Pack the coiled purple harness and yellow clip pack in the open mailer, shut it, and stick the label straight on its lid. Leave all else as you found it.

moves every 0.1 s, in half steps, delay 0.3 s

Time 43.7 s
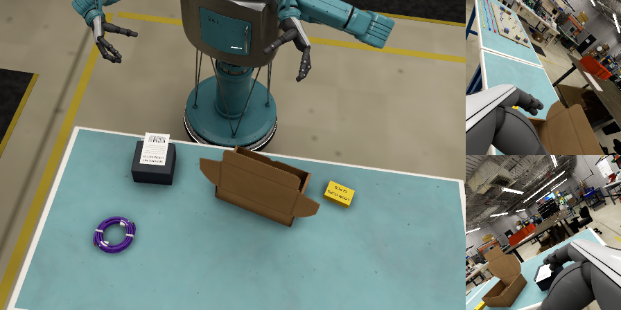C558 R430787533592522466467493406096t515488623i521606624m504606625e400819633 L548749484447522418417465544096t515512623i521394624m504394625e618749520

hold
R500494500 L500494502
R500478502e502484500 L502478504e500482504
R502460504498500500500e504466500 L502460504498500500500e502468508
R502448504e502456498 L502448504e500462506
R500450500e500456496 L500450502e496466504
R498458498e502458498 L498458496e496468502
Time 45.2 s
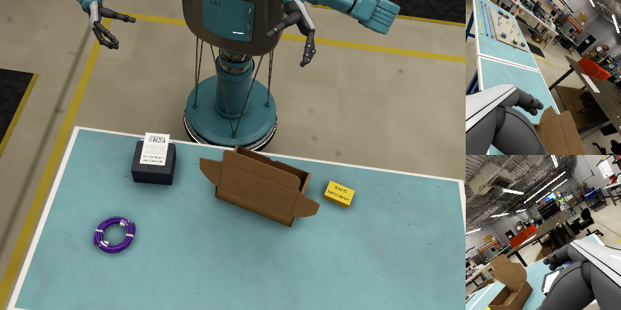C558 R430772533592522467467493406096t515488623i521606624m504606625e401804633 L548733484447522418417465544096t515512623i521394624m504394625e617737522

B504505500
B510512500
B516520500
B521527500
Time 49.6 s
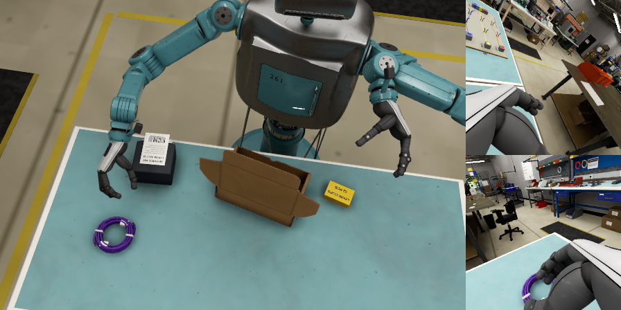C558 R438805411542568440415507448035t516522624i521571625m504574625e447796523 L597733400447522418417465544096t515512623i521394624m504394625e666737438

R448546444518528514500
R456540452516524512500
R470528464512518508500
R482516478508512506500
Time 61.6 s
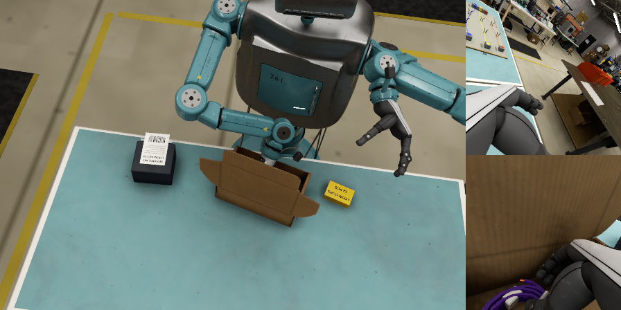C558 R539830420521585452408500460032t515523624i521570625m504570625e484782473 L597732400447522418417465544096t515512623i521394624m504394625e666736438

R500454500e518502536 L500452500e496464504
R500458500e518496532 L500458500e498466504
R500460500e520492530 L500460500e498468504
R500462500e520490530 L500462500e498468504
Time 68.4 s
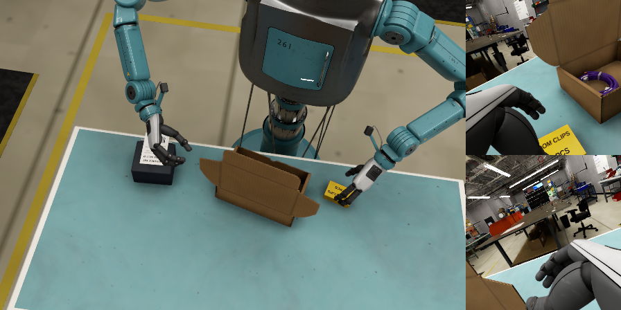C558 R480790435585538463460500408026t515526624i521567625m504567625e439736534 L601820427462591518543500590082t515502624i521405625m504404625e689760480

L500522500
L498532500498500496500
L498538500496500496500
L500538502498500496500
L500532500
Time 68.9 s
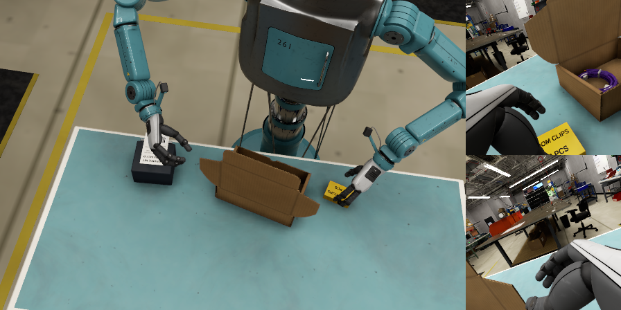C558 R480790435585538463460500408026t515526624i521567625m504567625e439736534 L601823428463591518544500590082t515502624i521405625m504404625e688761480

L500524500
L500516500
L500508500
hold
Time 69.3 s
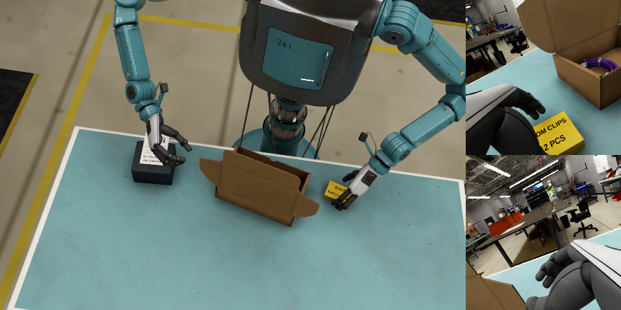C558 R480790435585538463460500408026t515526624i521567625m504567625e439736534 L601830428465592517544500590082t515502624i521405625m504404625e686767482

hold
Lt500497500i500504500m500503500
Lt500492500i500510500m500508500
Lt500488500i500514500m500512500
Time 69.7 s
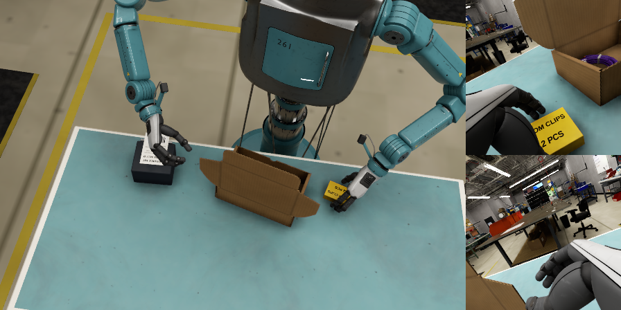C558 R480790435585538463460500408026t515526624i521567625m504567625e439736534 L601833428465592517544500590082t515502624i521405625m504404625e685768482

Lt500489500i500513500m500512500
Lt500489500i500512500m500512500
Lt500490500i500505500m500510500
Lt500502500i500499500m500505500
Lt500499500i500501500m500500499
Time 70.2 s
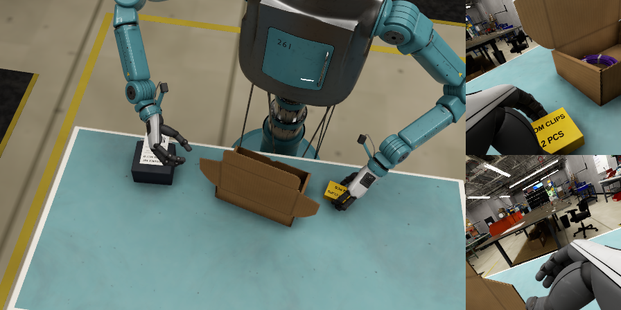C558 R480790435585538463460500408026t515526624i521567625m504567625e439736534 L601833428465592517544500590060t515491625i521418625m504415625e685768482

Lt500495499i500504500m500500499
Lt500489499i500507499m500502499
Lt500489499
Lt500489499i500508499m500505499
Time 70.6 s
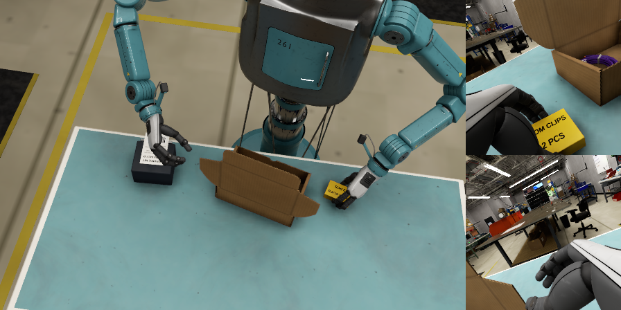C558 R480790435585538463460500408026t515526624i521567625m504567625e439736534 L601832428465592517544500590054t515490625i521420625m504421626e685768482

Lt501489499
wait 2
L500494500
L500486500
L496470496
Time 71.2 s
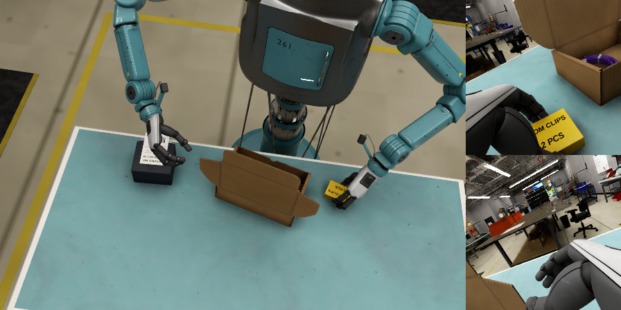C558 R480790435585538463460500408026t515526624i521567625m504567625e439736534 L601833428465592517544500590051t515488624i521422625m504422625e685768482

L492454490500498500500
L486436482500496500500
L478424474500494500500
L466422470500494500500
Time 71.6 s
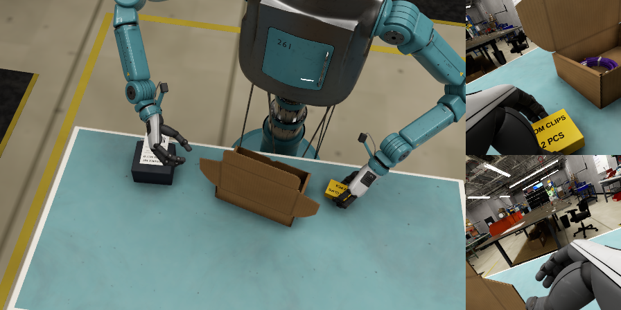C558 R480790435585538463460500408026t515526624i521567625m504567625e439736534 L600829427465592517544500590050t515488624i521423625m504422625e686767482

L454430472500492500500
L438448484500494500500
L422466495500494502500
L408482505
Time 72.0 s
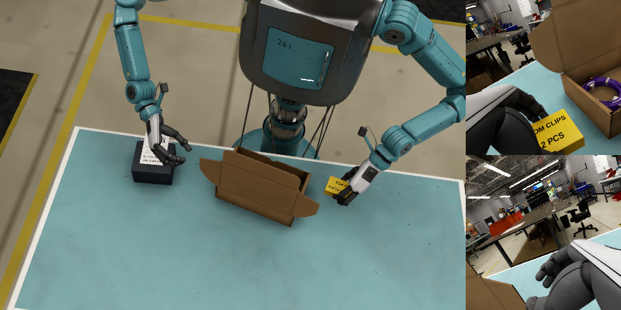C558 R480790435585538463460500408026t515526624i521567625m504567625e439736534 L596815422464592515540500592050t515488624i521423625m504422625e684765477

L400494513500496500500
L400500519
L404502523498498500500
L410504527498498500500
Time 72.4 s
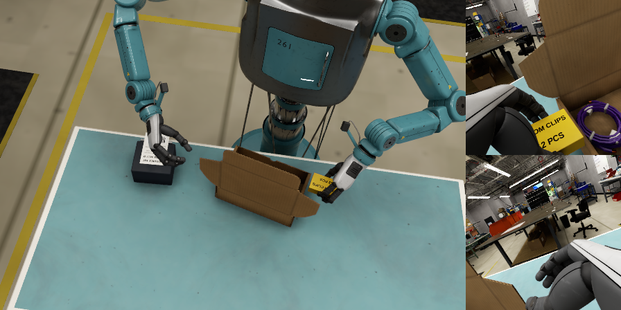C558 R481790435585538463460500408026t515526624i521567625m504567625e439736534 L580807420463592514536500593050t515488624i521423625m504422625e671777469

L416504531
L418504535
L420506535e426520501
L422506535500498502500e428516503
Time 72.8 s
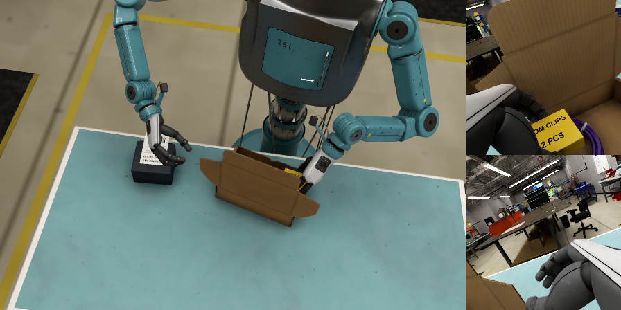C558 R480790435585538463460500408026t515526624i521567625m504567625e439736534 L559807425464592513534500594050t515487624i521423625m504422625e651787466

L424506535e428514507
L428506533e432510510
L438504528
L458504520
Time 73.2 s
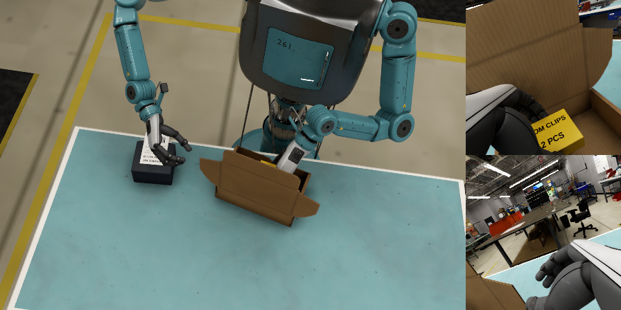C558 R480790435585538463460500408026t515526624i521567625m504567625e439736534 L542808432463592513534500594050t515487624i521423625m504422625e634792466

L474502512
L488500506
hold
hold
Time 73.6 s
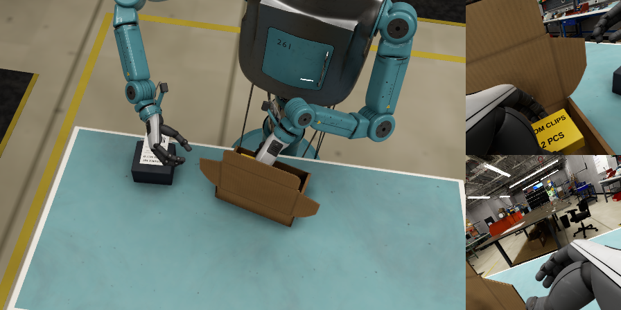C558 R480790435585538463460500408026t515526624i521567625m504567625e439736534 L529809438463592513533500594050t515487624i521423625m504422625e622793468

hold
L500512500
L500526500
L500548500
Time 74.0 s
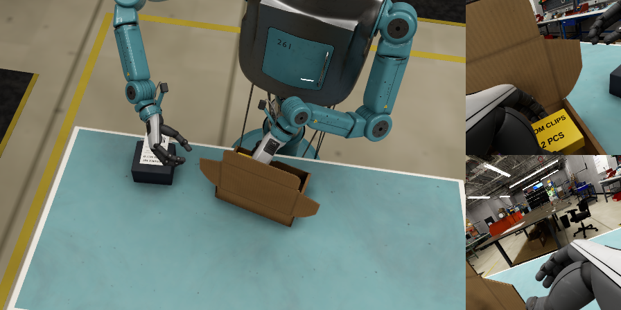C558 R480790435585538463460500408026t515526624i521567625m504567625e439736534 L527809438463592512533501594050t515487624i521423625m504422625e621794468

L502566500
L502570500
L500560498
L500548500
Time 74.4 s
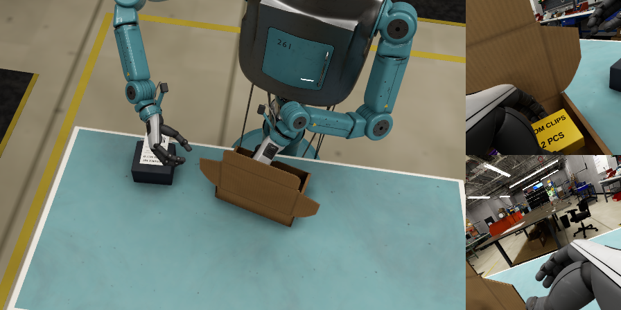C558 R480790435585538463460500408026t515526624i521567625m504567625e439736534 L527817438463592513533500594050t515487624i521423625m504422625e622795470

L500536500e504502502
L500522500
L500512498t501492500i499506500m500503500
Lt500497500i500502500m500501500
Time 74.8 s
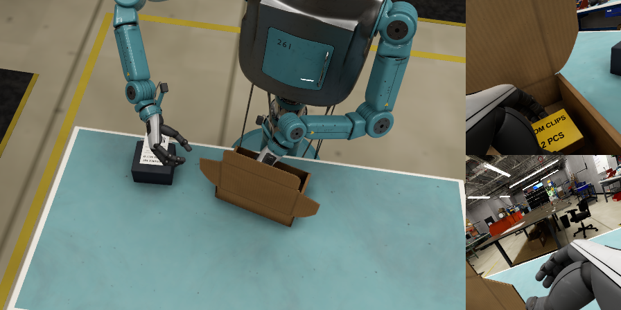C558 R480790435585538463460500408026t515526624i521567625m504567625e439736534 L527829438463592513533500594050t515487624i521423625m504422625e624796474

Lt500501500i500499500m500499500
Lt500501500i500498500m500498500
Lt500502500i500498500m500498500
Lt500502500i500498500m500497500
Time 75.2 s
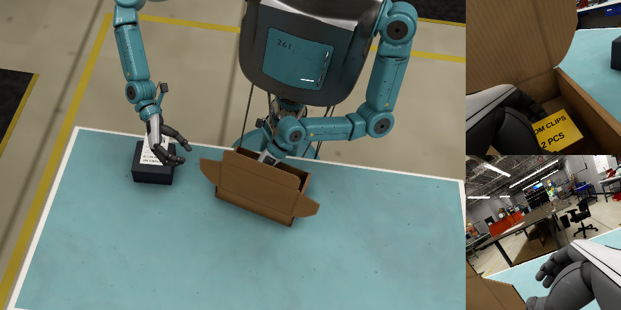C558 R480790435585538463460500408026t515526624i521567625m504567625e439736534 L527831438463592513533501594052t515489624i521422625m504421625e624797474

Lt500505500i500494500m500495500
Lt500503500m500495500
Lt500501500
hold
hold
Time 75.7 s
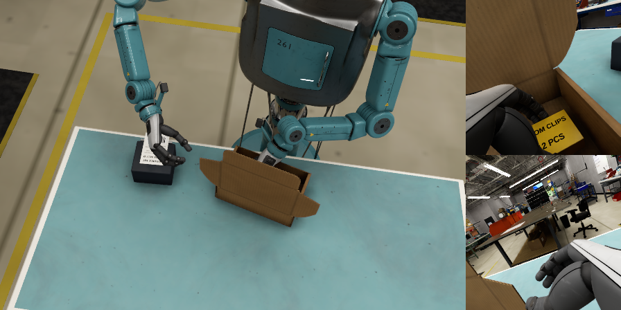C558 R480790435585538463460500408026t515526624i521567625m504567625e439736534 L527831438463592513533501594058t515491624i521419625m504418625e624797474

hold
L500494500
L500484500
L500464502
L502446502t500497500i500503500m500503500
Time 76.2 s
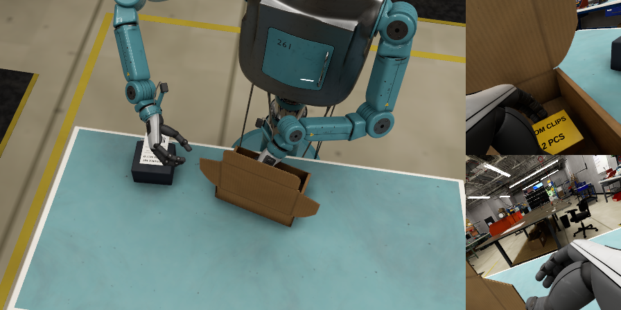C558 R480790435585538463460500408026t515526624i521567625m504567625e439736534 L527831438463592513533501594063t515493624i521415625m504415625e624797474

L512432500502500502500t500491500i500508500m500508500
L524426496504500504500t500488500i500512500m500512500
L546432484504502510500t500488500i500512500m500512500e546486478
L566446472506502516500t500490500i500511500m500511500e576484481
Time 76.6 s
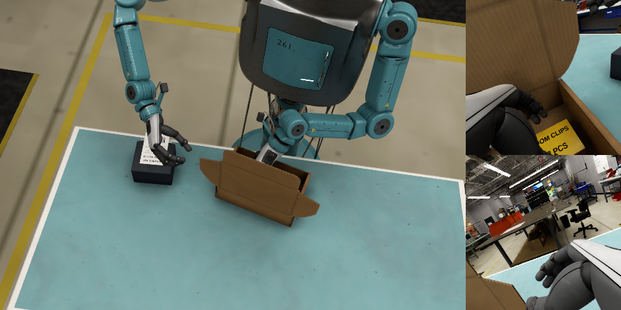C558 R480790435585538463460500408026t515526624i521567625m504567625e439736534 L528822438462592513533501594060t515491624i521416625m504416625e624796472

L584460461510502522500t500492500i500505500m500505500
L592468453512502526500t500497500i500504500m500504500
L596472449512504526500t500497500
L596472449512504526500i500503500
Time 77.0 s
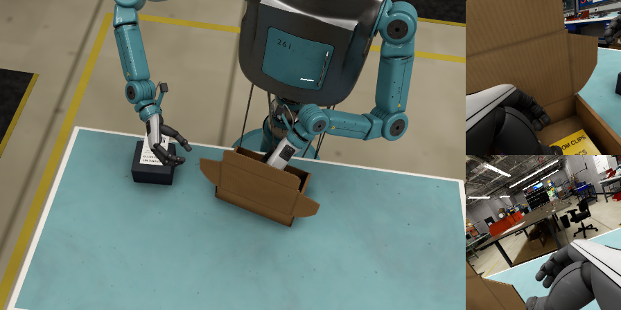C558 R480790435585538463460500408026t515526624i521567625m504567625e439736534 L539809435454587516534500594033t515478624i521430625m504430625e633793469

L596472449512502526500i500501500
L596472449512502528500
L592472449512502528500
L586472445512502528500
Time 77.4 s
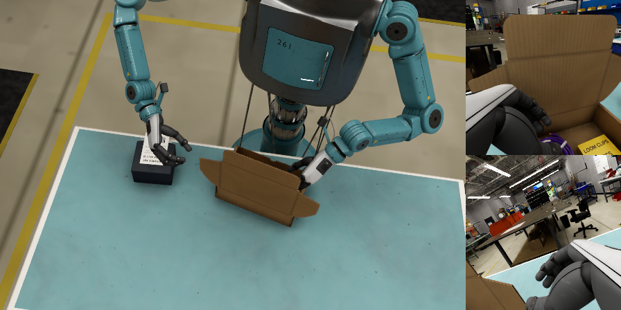C558 R480790435585538463460500408026t515526624i521567625m504567625e439736534 L559802424439575524536499593027t515475625i521433625m504432625e657786469

L572474437512502530500
L556476430514502530500
L537480426512502530500
L517484428510504526500
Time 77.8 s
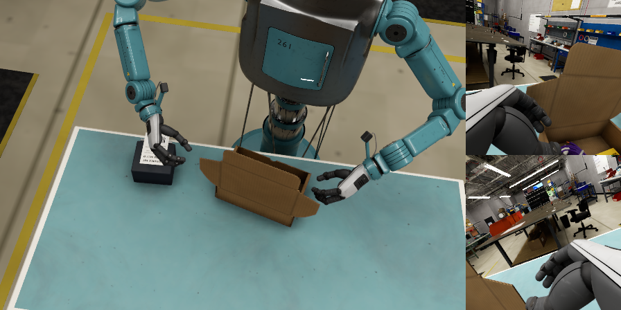C558 R480790435585538463460500408026t515526624i521567625m504567625e439736534 L578796413426560531538500593026t515474625i521433625m504433625e675772470

L498492438508502518500
L488498448504502510500
L486504464502500504500
L490504480
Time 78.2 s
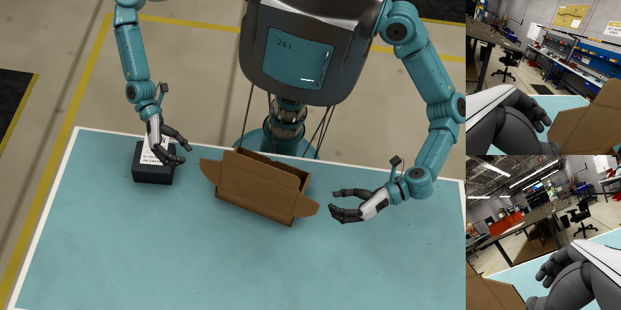C558 R480790435585538463460500408026t515526624i521567625m504567625e439736534 L584791398416541536539500592026t515474625i521433625m504433625e671775467

L494502492
hold
hold
hold
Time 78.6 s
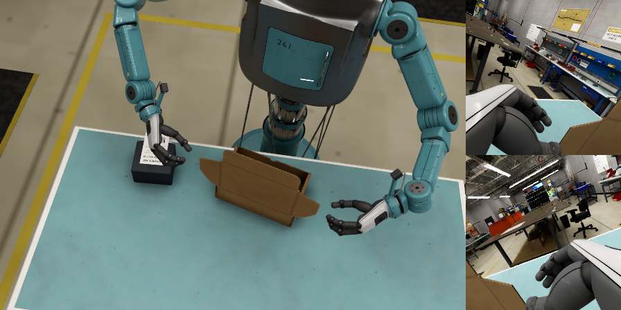C558 R480790435585538463460500408026t515526624i521567625m504567625e439736534 L582791391415537537540500592026t515474625i521433625m504433625e663777461

R512506496t500502499i500501500 L494504504t500498500i500502500
R524510490t500506499i500498500m500499500 L486506508t501493499i500505499m500502500
R534516486t500502500i500500501 L476512512t500498500i500502500m500501500
R538518484t500502500i500499500 L470514514t500493498i500504499m500503499
R540518484t501508498i500495499m500497499 L466514516t499498500i500502500m500504500
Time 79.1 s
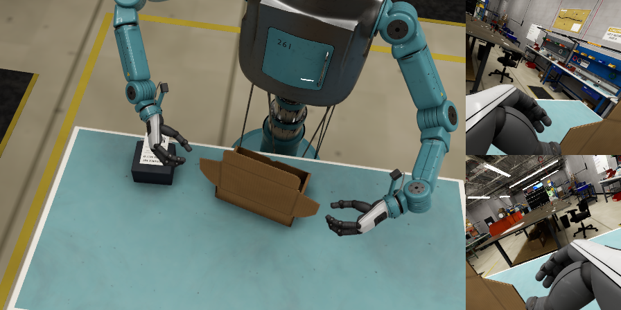C558 R481791435585538463460500408025t515527624i521567625m504567625e439736534 L581791392415538536539500592026t515474625i521433625m504433625e663777461

R536516484t500503500i500495500m500496500 L466514516t500496499m500501499
R528512486 L472512512t501490497i500506498m500503499
R518508490i500501501m500501501 L480510508t500502500i500499500m500500501
R510504496t501509498i500495498m500497499 L490504504t500496499i500503499m500502500
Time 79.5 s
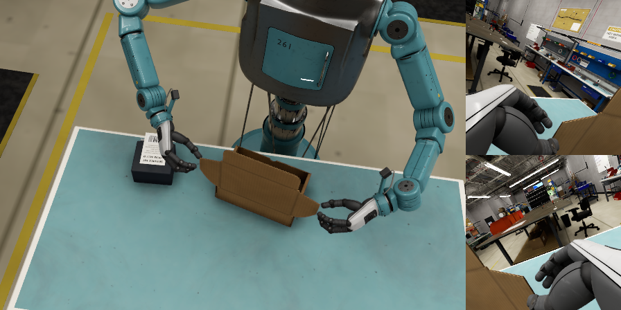C558 R489794431585538463460500408020t515531624i521565625m504566625e440742531 L575794394415538536539500592016t515468623i521438625m504435625e661779462

Rt500499500i500498500m501500500 Lt499506502i500497501m500500501
Rt500506498i500494498m500497499 Lt500501501i500500501m500501500
Rt499497502i500501501m500499501 Lt501494498i500504499m500503499
Rt499500502i500497501m500497501 Lt500498501i500502501m500504500
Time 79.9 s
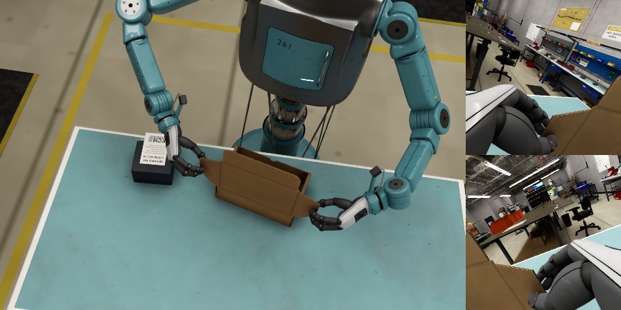C558 R494796429585538463460500408014t516534624i521562625m504563625e442747530 L571796396415538536539500592012t515465623i521440624m504437625e659780462

Rt500500501i500499501m500496500 Li500503500m500504500
Rt500504500i500496500m500495500 Lt499501502i500501501m500503501
Rt500506500i500494500m500495500 Lt500498500i500504500m500504500
Rm500496500 Lt500496500i500504500m500505500
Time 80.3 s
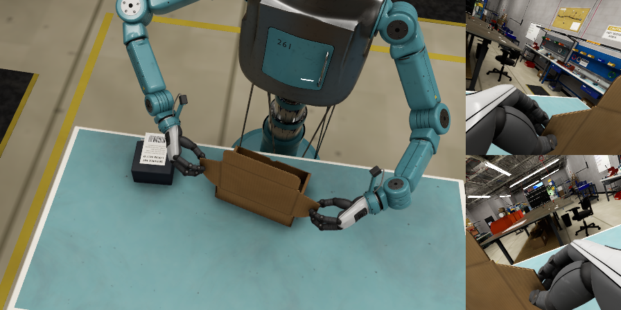C558 R494796429585538463460500408010t515535624i521559625m504561625e442747530 L571796396415538536539500592006t516462622i521442624m504440624e659780462

Rt500505500i500494500m500495500 Lt500495500i500505500m500505500
Rt500503499i500497499m500499500 Li500505500m500505500
Rt501511496i499492497m500498499 Lt500497499i500502499m500501499
Rt502520492i499487494m500495497 Lt501488496i499507497m501503498
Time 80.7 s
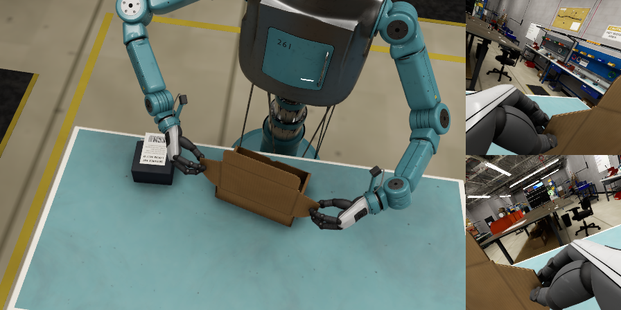C558 R494796430585538463460500408001t515539625i521555626m504555625e442747530 L571796396415538536539500592003t515462624i521445625m504444625e659780462

Rt503526489i499486493m501493496 Lt502480491i499511494m501505496
Rt503525489i499487494m501495497 Lt502479490i499512494m501506496
Ri498488494 Lt502479490i499513494m500508496
Rm500496498 L500500500t502479491m500508497
